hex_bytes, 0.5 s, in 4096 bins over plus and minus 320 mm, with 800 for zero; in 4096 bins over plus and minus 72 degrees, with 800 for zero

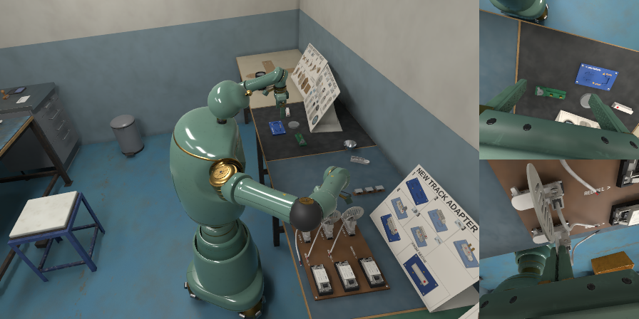R 198 930 775, -35 93 -4, 11 0 -99, 2. L 145 842 1474, 0 100 -1, -11 1 99, 110. Base. Camera 1055, -6 62 78, 100 10 0

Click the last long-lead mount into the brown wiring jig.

7FB8027FD7FE807801B1B800800800800800800000800800800
